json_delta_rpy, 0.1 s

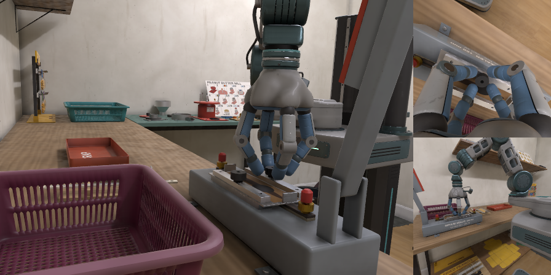R 468 253 101, 0 0 -100, 43 90 0, 32, tips 0 -25 157, 25 0 157, 0 25 158, -25 0 158. Camera 871 664 230, -54 -83 -15, -84 54 3

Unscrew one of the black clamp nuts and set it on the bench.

{"arm": {"position": {"x": -0.1, "y": -0.3, "z": 0.0}, "rotation": {"roll": 0.1, "pitch": 0.1, "yaw": -11.8}}}
